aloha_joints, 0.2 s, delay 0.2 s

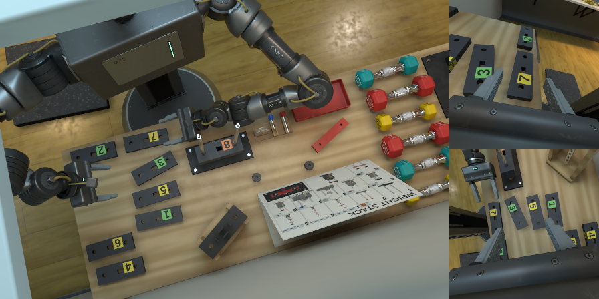R joints 125 62 -99 135 -61 28 -85, 395 -236 285, 8 50 -86, 99 -16 0, 72. L joints 71 30 -117 131 -4 -11 -123, 272 -46 74, -19 -89 -41, -98 21 1, 72. Torso joints 696. Base. Camera 620 11 1311, -16 8 -98, 42 91 0
[1.248, 0.519, -2.035, 2.278, -0.068, -0.194, -2.153, 0.65, 2.177, 1.089, -1.732, 2.357, -1.060, 0.486, -1.482, 0.65, 0.696, 0.000, 0.000, 0.000]

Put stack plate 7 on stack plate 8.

[1.153, 0.317, -2.017, 2.162, -0.044, -0.302, -2.155, 0.65, 2.177, 1.088, -1.731, 2.359, -1.058, 0.485, -1.478, 0.66, 0.696, 0.000, 0.000, 0.000]
